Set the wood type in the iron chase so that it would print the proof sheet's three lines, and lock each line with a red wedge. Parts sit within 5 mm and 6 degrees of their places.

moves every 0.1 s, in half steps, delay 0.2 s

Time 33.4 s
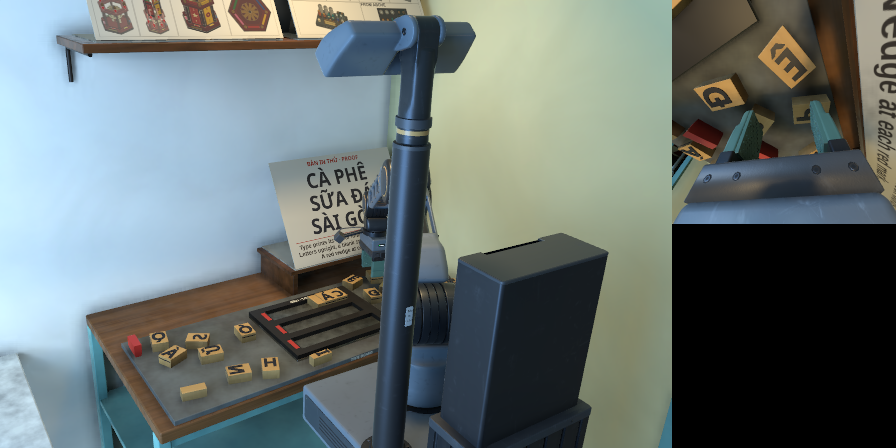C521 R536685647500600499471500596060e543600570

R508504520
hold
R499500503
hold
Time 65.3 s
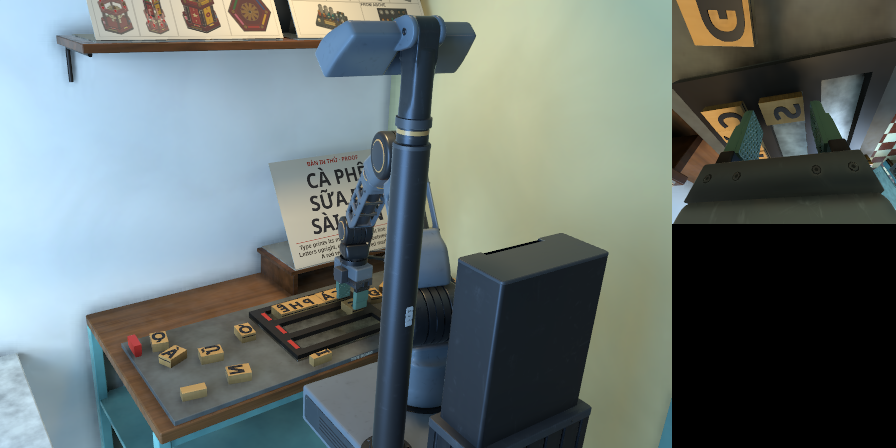C521 R517687602499600500557500418060e535576546

R408494434500454500500
R396494426500448500500
R390496422500446500500
R388496421500446500500
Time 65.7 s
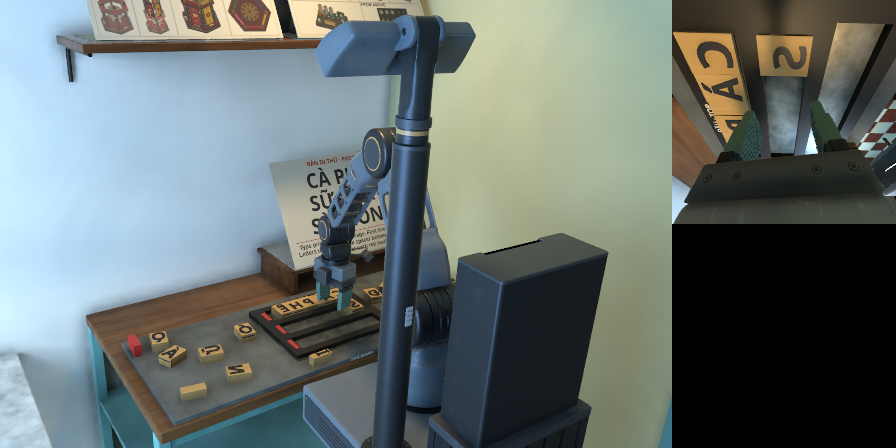C521 R503684592500600500575500434060e530573539

R389498418498446501500
R389500418498444501500
R388502421501444502500
R388504421501444502500
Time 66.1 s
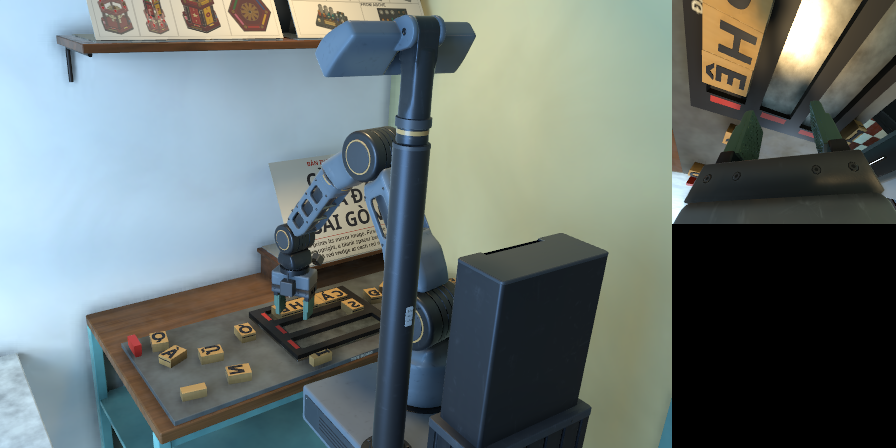C521 R479683574500600500595500469060e521573532

R388506421498446501500
R393506423498448501500
R403508432500452500500
R423508443500462500500
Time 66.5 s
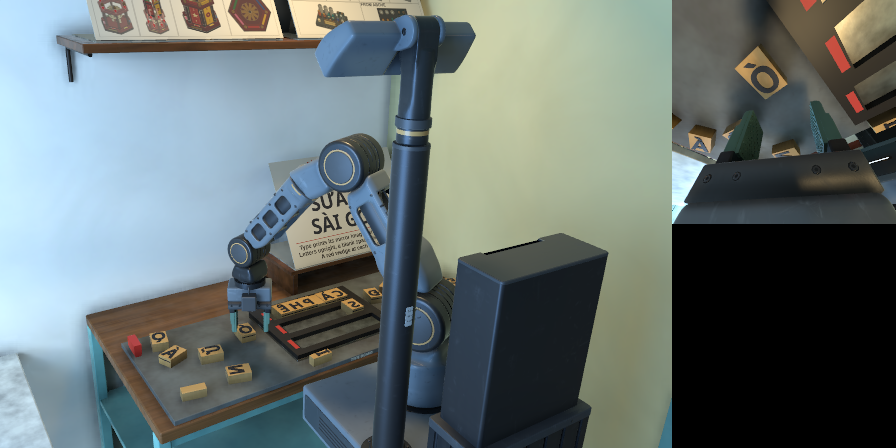C521 R452684554500600500599500515060e506578524

R452508468498476501500
R477504486
R492502497501496502500
hold
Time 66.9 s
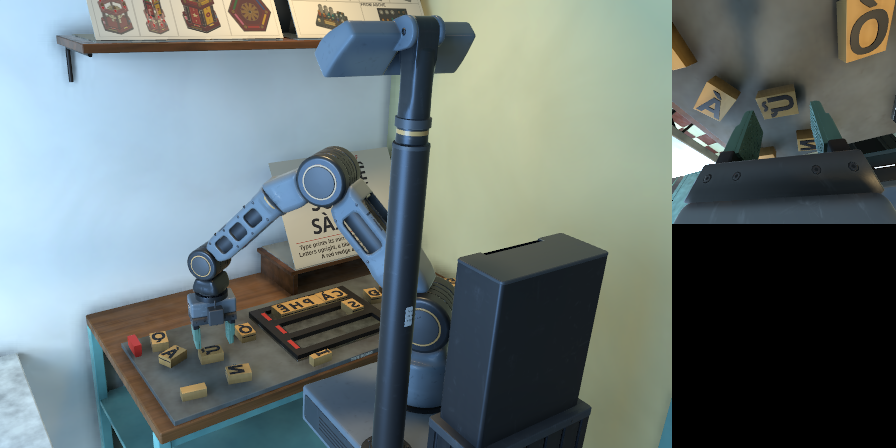C521 R439686544501600500593499537060e500582522

R500500500500500500500
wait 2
R500502500
R501512502
R503522501
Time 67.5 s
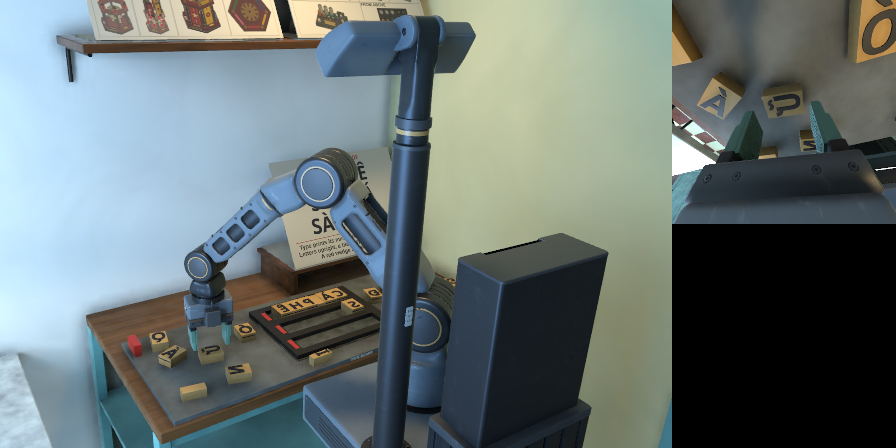C521 R438686544500600500592500539060e499582522

R501526502
R500526500
R500520500
R500512500500500500480
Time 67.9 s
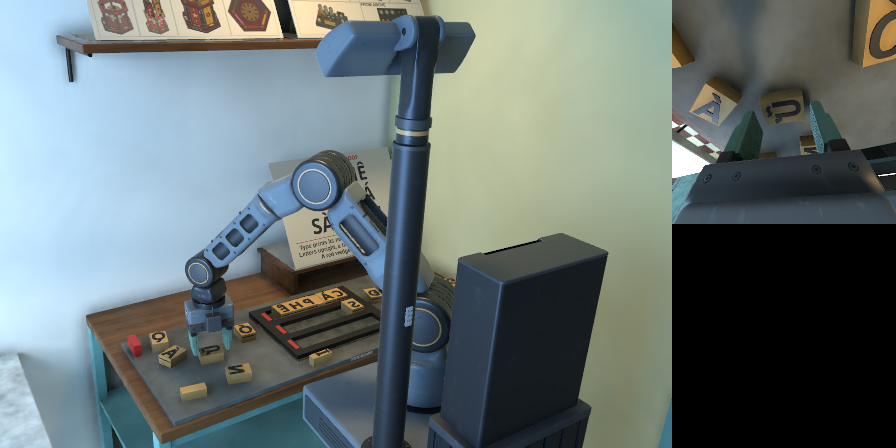C521 R438690544500600500592500539060e497584522

hold
hold
hold
hold
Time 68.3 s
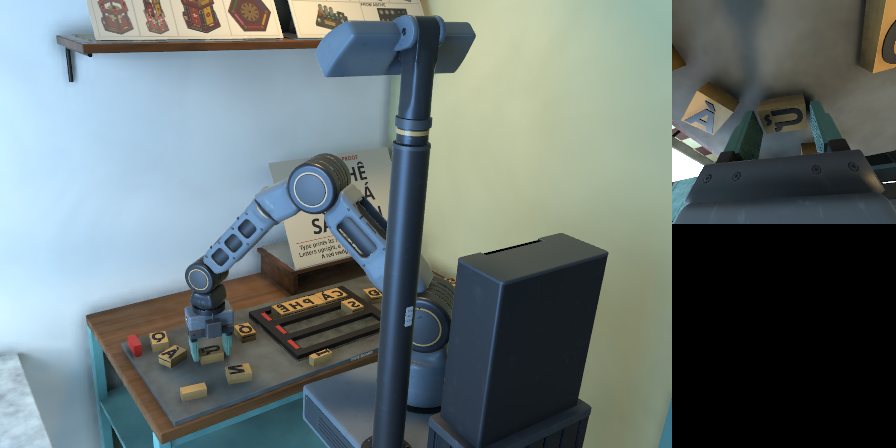C521 R438693544500600500592500539060e496585523

hold
hold
hold
R500498500
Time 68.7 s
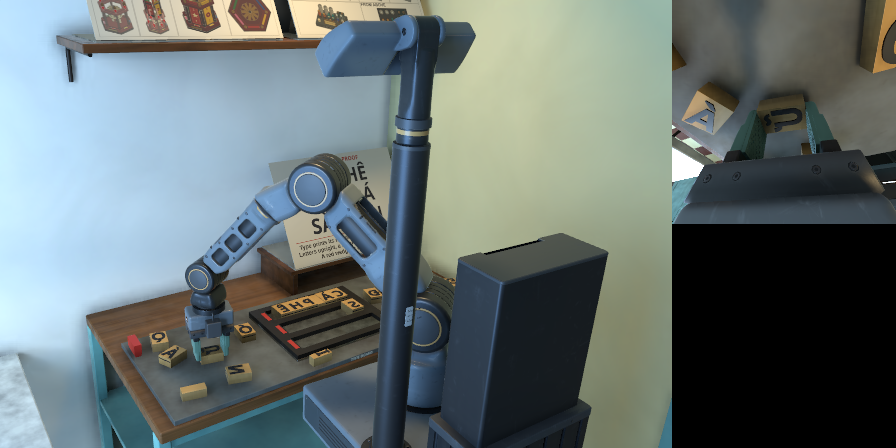C521 R438693544500600500592500539049e496585523

R500486500
R502470499
R503456501
R507450506500504500500
R525462520500514500500
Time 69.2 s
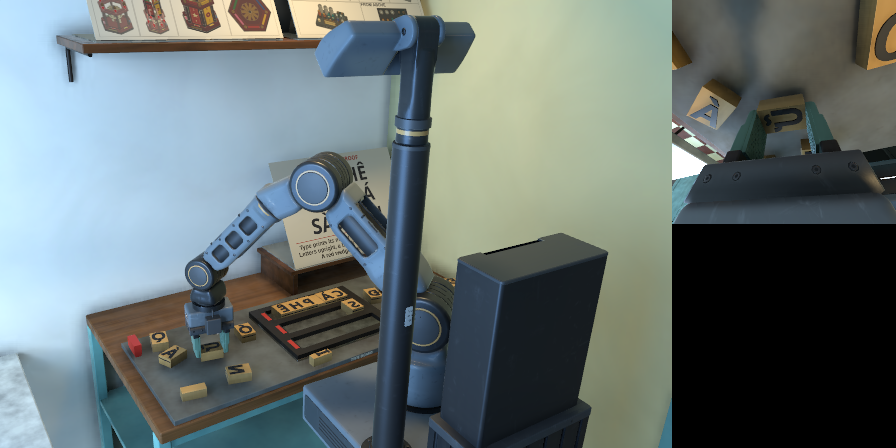C521 R438688544500600500592500539049e499582522

R549480534500526500500
R571488553501540502500
R591490564501550502500
R601494571503554501500
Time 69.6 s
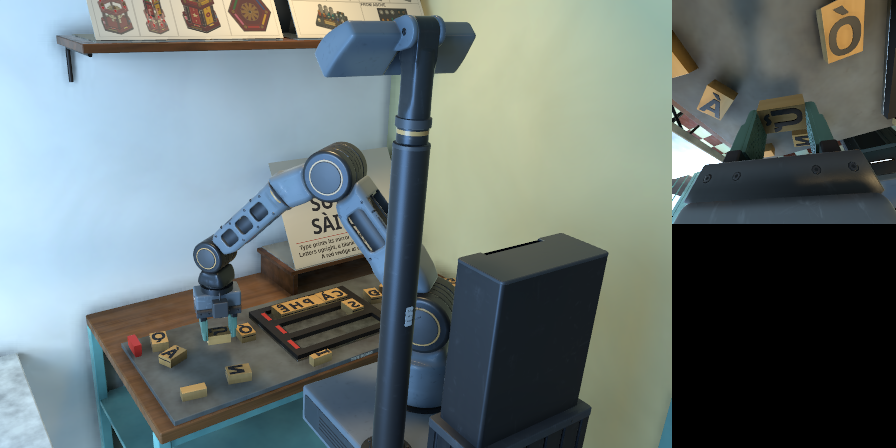C521 R445681549500600500597500525049e507577523

R604496574503556501500
R602496575503556503500
R604498574503558503500
R603502572501556502500
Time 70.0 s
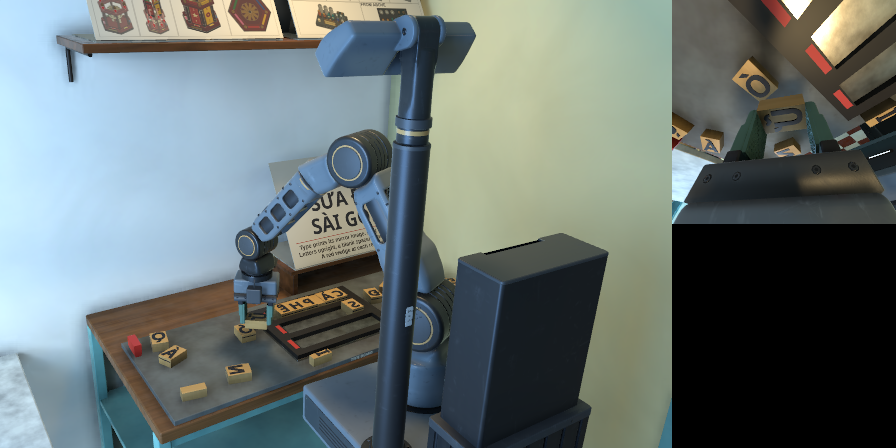C521 R464680563498600502599502490049e516573526

R602504575501556502500
R603506577502556504500
R601506573502556504500
R592510566501550502500
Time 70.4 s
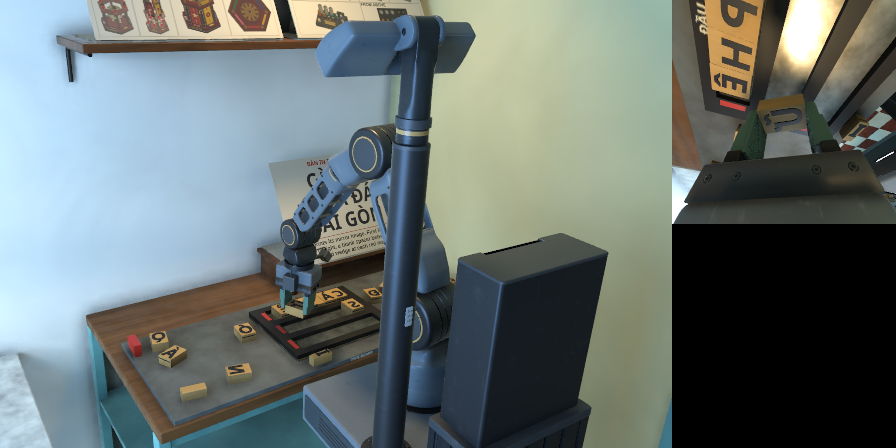C521 R486680580497600503586504449049e526571531

R575514556503542501500
R547520535503526501500
R522522517500512500500
R507522506500504500500
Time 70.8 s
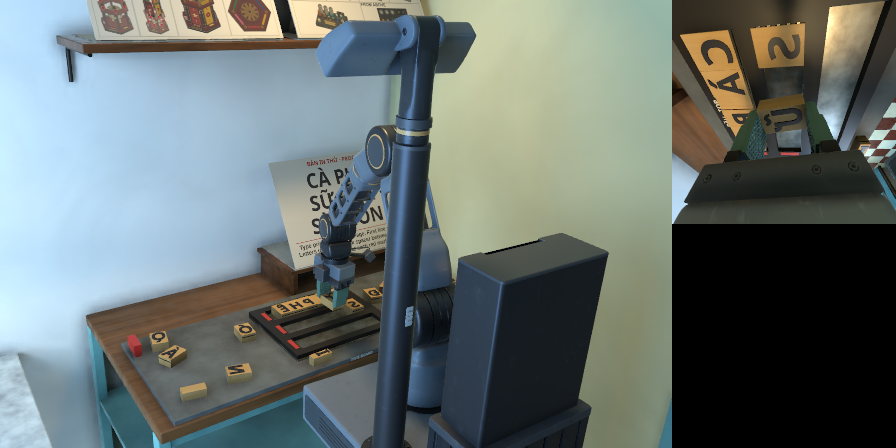C521 R507683595496600506560507420049e533572539

R502516504
R500508500
hold
hold
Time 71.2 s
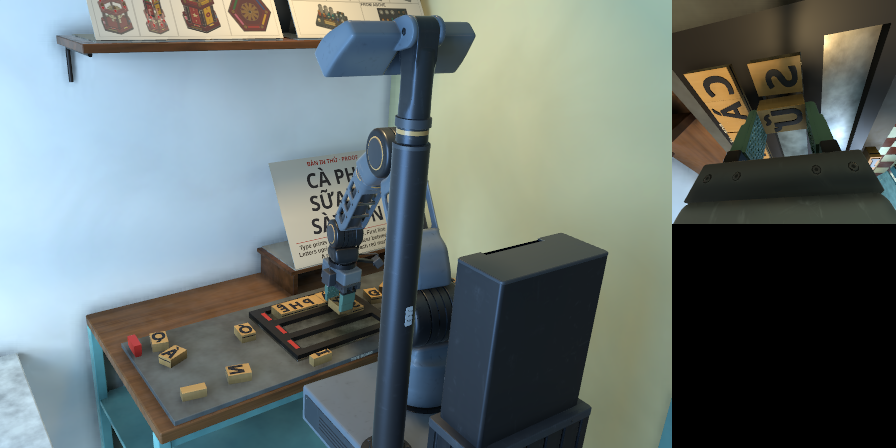C521 R509687596496600506557507418049e533574541

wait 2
R501502502
R501506502500502500500
R501508502
R502506499500502500500
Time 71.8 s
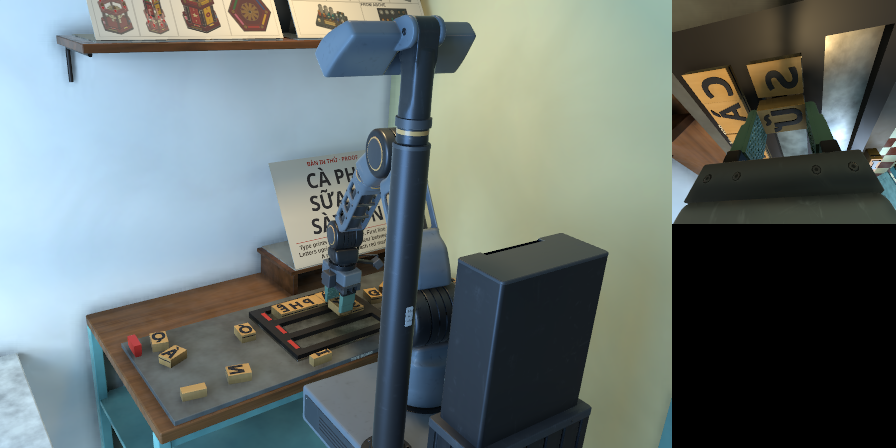C521 R509688596496600506557507418049e533574542

R504506498497502499500
R502508499495500498500
R501510502494500496500
R503510503494500496500
